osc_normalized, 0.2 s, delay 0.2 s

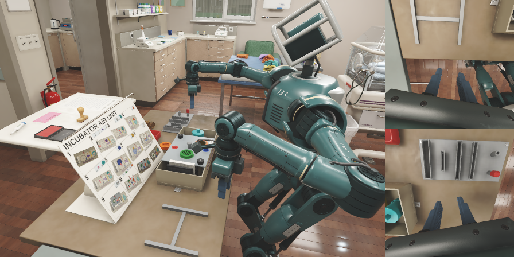R 487 -308 136, 0 1 -100, 11 -99 -1, 33. L 328 390 154, -1 -1 -100, -34 -94 1, 33. Base. Camera 377 952 630, 7 -89 -45, -100 -9 2

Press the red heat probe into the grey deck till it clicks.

[0.070, -0.285, -0.088, 0.000, 0.000, 0.000, 0.39, 0.000, 0.000, 0.000, 0.000, 0.000, 0.000, 0.39, 0.000, 0.000, 0.000]
